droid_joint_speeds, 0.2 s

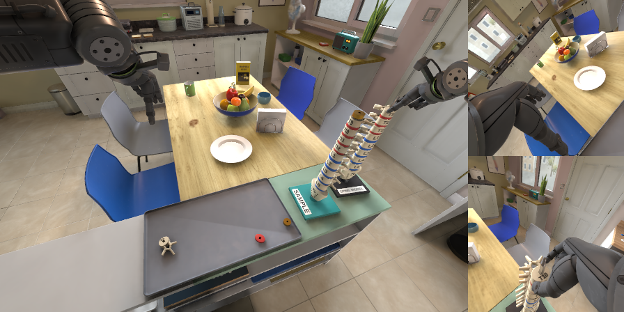R joints 95 79 -81 78 70 -62 67, 575 -569 375, 39 26 -88, 56 -83 0, 25, tips 12 13 104, 12 65 105, 6 36 59, -8 35 51, -18 33 47. L joints 132 35 -115 101 90 -67 65, 556 119 435, 0 0 -100, -100 0 0, 81, tips 13 10 103, 18 -89 104, 3 -90 105, -11 -90 102, -24 -88 86. Torso joints 739. Base. Head -8 44. Camera 135 -13 663, 71 -10 -70, -14 -99 0

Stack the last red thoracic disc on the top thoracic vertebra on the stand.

[0.29, -0.12, 0.22, 0.14, -0.05, -0.55, 0.03, 0.69, 0.000, 0.000, 0.000, 0.000, 0.000, 0.000, 0.000, 0.002, 0.005, 0.000, -0.008, 0.006, 0.000, 0.002, 0.006, 0.00, 0.00, 0.00, 0.00, 0.00, 0.00, 0.00, 0.00, 0.000, 0.000, 0.000, 0.000, 0.000, 0.000, 0.000, 0.000, 0.000, 0.000, 0.000, 0.000, 0.000, 0.000, 0.000, 0.000, 0.000, 0.000, 0.00, 0.00, 0.00]
